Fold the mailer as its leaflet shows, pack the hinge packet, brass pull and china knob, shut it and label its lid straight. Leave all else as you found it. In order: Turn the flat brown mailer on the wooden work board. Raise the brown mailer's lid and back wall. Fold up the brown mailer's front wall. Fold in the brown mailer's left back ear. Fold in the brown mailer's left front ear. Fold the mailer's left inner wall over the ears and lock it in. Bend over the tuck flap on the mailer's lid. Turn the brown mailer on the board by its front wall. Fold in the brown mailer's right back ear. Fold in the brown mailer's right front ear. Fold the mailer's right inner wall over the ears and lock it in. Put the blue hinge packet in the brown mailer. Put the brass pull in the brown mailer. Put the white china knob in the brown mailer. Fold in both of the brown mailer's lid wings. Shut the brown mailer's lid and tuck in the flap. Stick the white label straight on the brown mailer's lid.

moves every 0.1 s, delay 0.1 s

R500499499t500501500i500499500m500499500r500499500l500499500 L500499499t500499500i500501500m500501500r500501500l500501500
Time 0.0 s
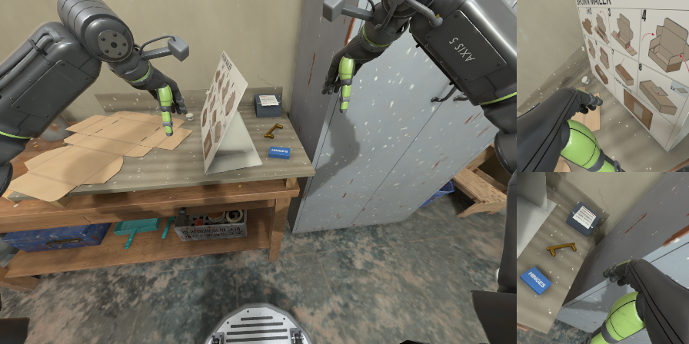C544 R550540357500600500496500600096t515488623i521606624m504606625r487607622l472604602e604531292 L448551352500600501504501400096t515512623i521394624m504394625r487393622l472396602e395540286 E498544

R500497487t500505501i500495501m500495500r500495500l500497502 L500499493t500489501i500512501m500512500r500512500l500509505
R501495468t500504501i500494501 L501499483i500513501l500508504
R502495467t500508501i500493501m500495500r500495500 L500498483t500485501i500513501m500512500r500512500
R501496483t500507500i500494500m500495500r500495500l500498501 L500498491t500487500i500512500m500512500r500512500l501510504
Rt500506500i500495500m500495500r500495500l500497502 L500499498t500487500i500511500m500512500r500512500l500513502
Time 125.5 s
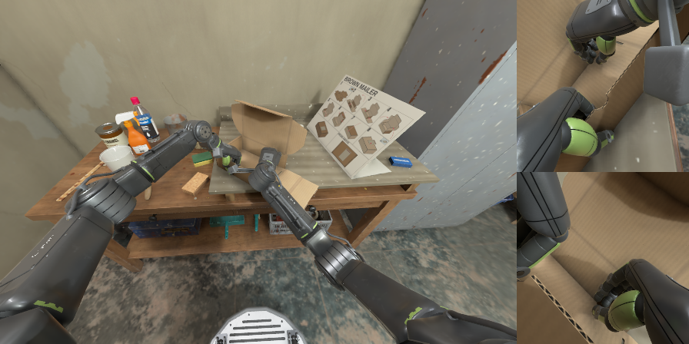C544 R511616382511584552518446583003t515538624i521556625m504556625r488555621l472559609e553613283 L477617372492600495417490446000t517459624i517447624m504451623r488454619l472449609e421573299 E498544

R508495483499483500500e543503495
R508494481499482500500r499502501e543503492
R507493480500481500500e540501491
R507491481500481500500
R508485481499481500500r500499500
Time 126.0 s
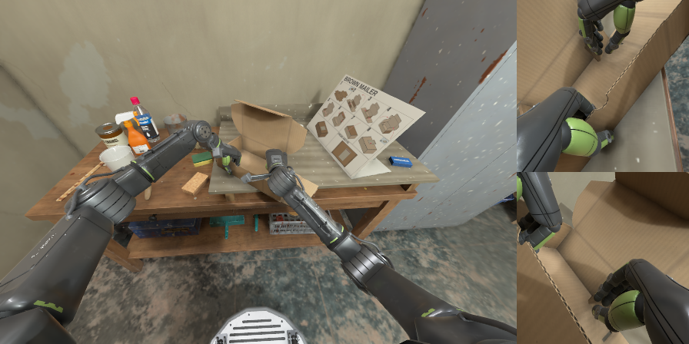C544 R514613373495584553492446584003t515538624i521556625m504557625r487559622l472559609e575613279 L476617372492600495417490446000t517459624i517447624m504451623r488454619l472449609e421573299 E498544

R508476482499482500500r500498499
R507469481500482500500
R505467478500483500500
R498473472500488500500
R488488462499496500500
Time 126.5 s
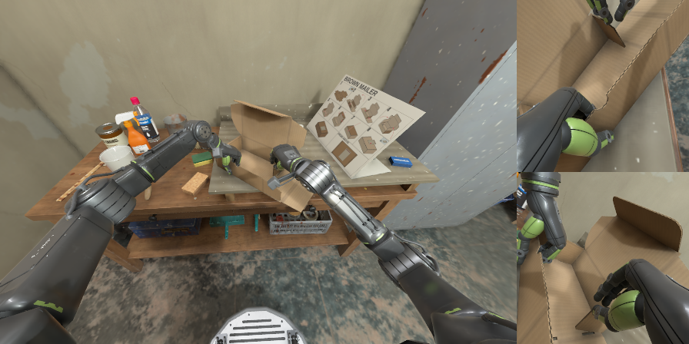C544 R517598361479584549466446577003t515538624i521556625m504557625r487557621l472559609e592605279 L476617372492600495417490446000t517459624i517447624m504451623r488454619l472449609e420573299 E498544

R481499456499502500500
R479502455499505500500e484517490
R479502455500506500500e479517491
R478503455500506500500
R483502466499505500500
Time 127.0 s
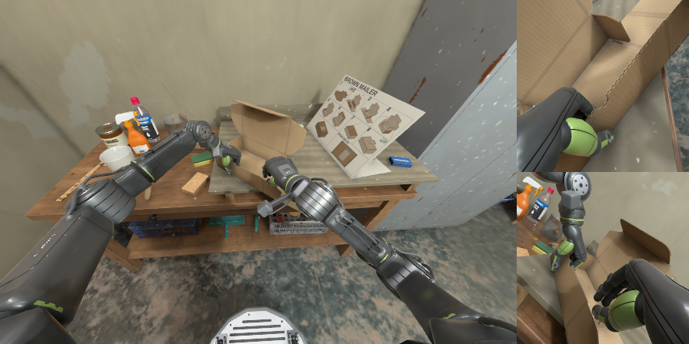C544 R508597337481584550470446579003t515538624i521556625m504557625r487557621l472559609e583614273 L476617372492600495417490446000t517459624i517447624m504451623r488454619l472449609e421573300 E498544

R492501485
R498501498
hold
hold
hold
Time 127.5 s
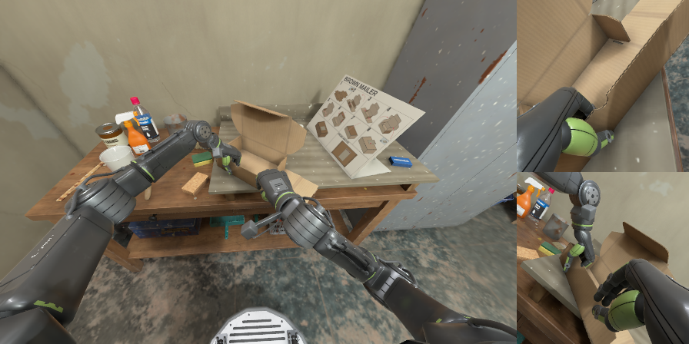C544 R505598330483585550473447580004t515538624i521556625m504557625r487557621l472559609e580616272 L476617372492600495417490446000t517459624i517447624m504451623r488454619l472449609e421573300 E498544

hold
R499501502
R499502502
hold
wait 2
R499519501500498499500
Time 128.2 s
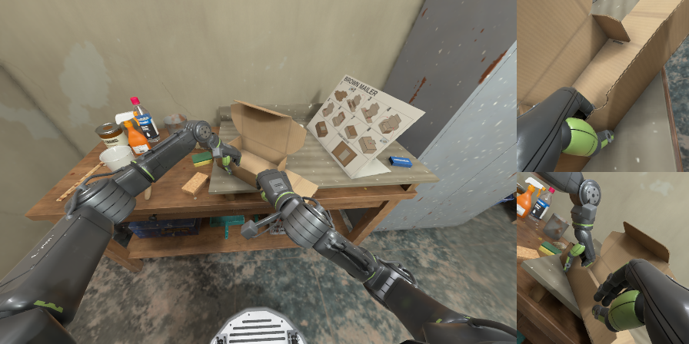C544 R505598330482585550473447580004t515538624i521556625m504557625r487557621l472559609e580616272 L476617372492600495417490446000t517459624i517447624m504451623r488454619l472449609e421573300 E498544

R501536501500495499500
R509537504500493500500
R517527511500492501500e539488485
R522515522500489500500e544475498
R524506532500486500500e543465509
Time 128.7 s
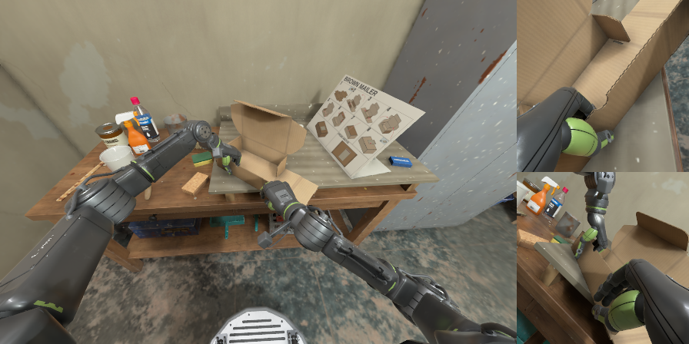C544 R511613335476585548461447575004t515538624i521556625m504557625r487557621l473559609e597612264 L476617372492600495417490446000t517459624i517447625m504451623r488454619l472449609e421573300 E498544

R521501539499484500500
R515499542499483500500
R507498539498483502500r500501501
R501498533497484503500
R497497524497487504500e506460527
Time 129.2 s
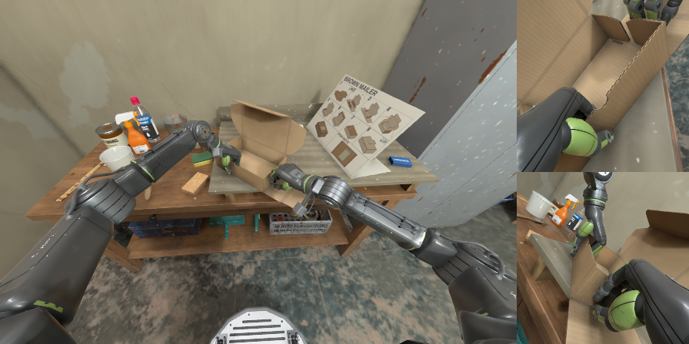C544 R517614353461585536441448561003t515538624i521556625m504556625r487557622l473559609e610590276 L476617372492600495417490446000t517459624i517447624m504451623r488454619l472449609e420573300 E498544

R495498516497490503500e503465522
R496499513497492502500e500471518
R495500511497493503500
R492500511496492503500e490495513
R487501511495489503500e481516510
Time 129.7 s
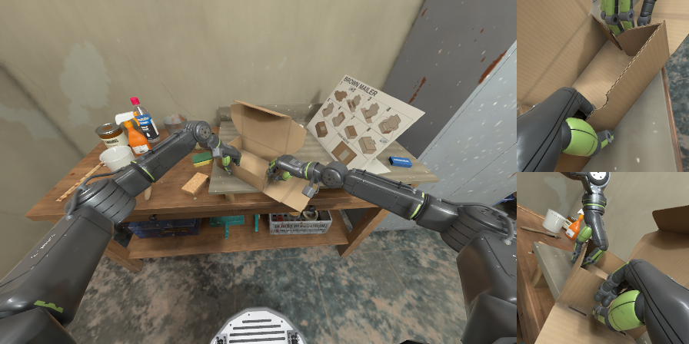C544 R514613360452584524434447554003t515538624i521556625m504556625r487557622l473559609e609578286 L476617372492600495417490446000t517459624i517447624m504451623r488454619l472449609e420573299 E498544

R483501510494487504500
R479501507493486505500
R476499503493485506500
R474499498494487505500
R477499495495491503500
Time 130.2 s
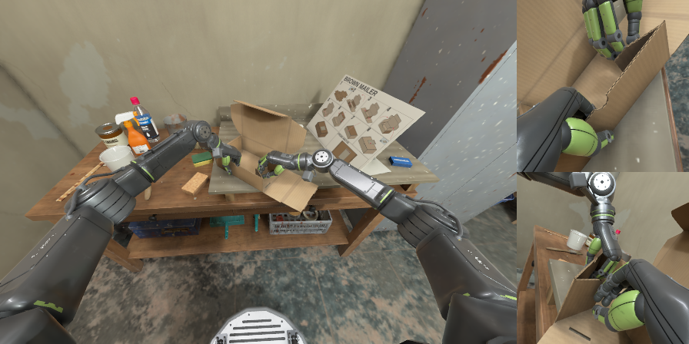C544 R503613361441581500427447543003t515538624i521555625m504557625r487557622l473559609e594587293 L476617372492600495417490446000t517459624i517447624m504451623r488454619l472449609e420573299 E498544

R486500496i500502501
R498498499500500500500
R514493502504507497500
R526486504507514495500
R529478501508516494500e541470486
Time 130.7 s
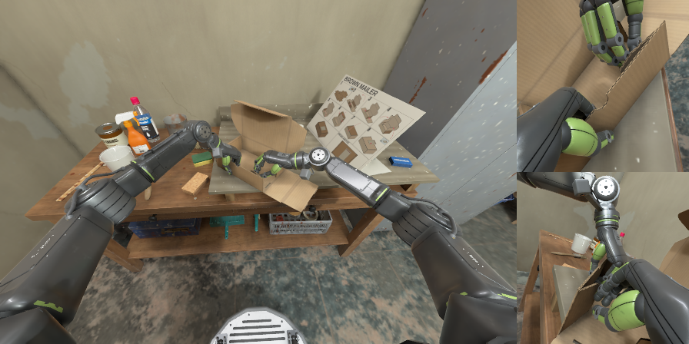C544 R506610361444582507429447546004t515538624i521557626m504557625r487557622l473559609e599585291 L476617372492600495417490446000t517459624i517447624m504451623r488454619l472449609e421573299 E498544

R526473495508516494500
R526471488508514496500i500499500
R527473481508511497500
R533482476508507499500
R538492474508504500500
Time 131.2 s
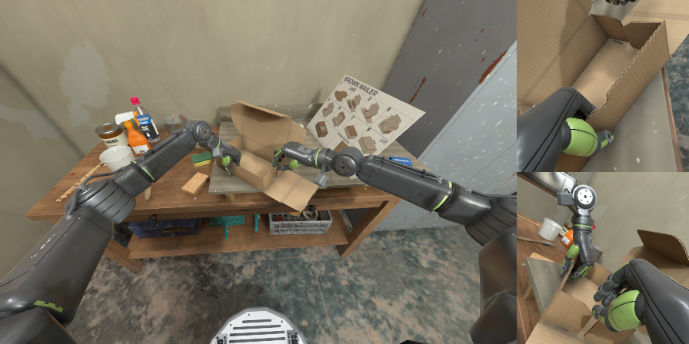C544 R523596354454582533436444553003t515538624i521556626m504557625r487557622l473559609e619567279 L476617372492600495417490446000t517459624i517447624m504451623r488454619l472449609e421573299 E498544

R526499483505501500500
R508500494502500500500
hold
hold
hold
